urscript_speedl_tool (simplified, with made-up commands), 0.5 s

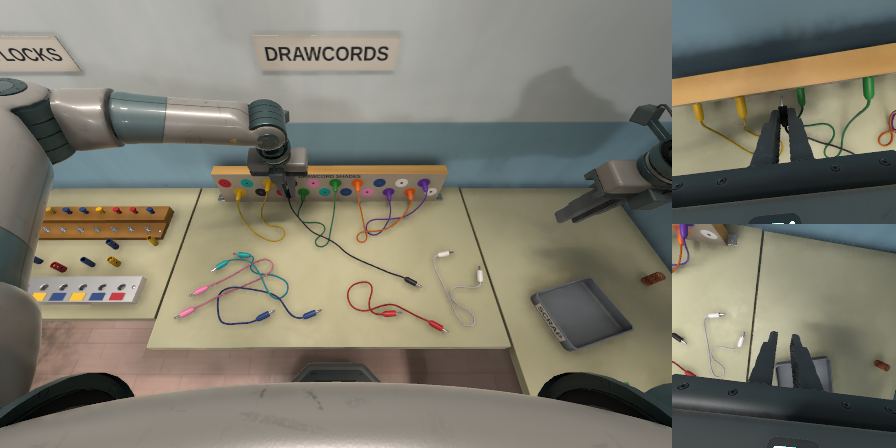R 482 457 326, 0 98 21, 100 0 0, 20. L -130 570 486, 0 98 21, 100 0 0, 12. Base. Head 0 56. Camera 664, 0 83 56, 100 0 0

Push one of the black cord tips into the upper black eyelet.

right: speedl(in_tool([0.000, 0.000, 0.000, 0.00, 0.00, 0.00]), a=5)
right: rq_move(215)
left: speedl(in_tool([0.025, 0.003, 0.006, 0.01, 0.00, -0.02]), a=5)
left: rq_move(255)
set_base([0.000, 0.000, 0.000])
set_head([0.00, 0.00])
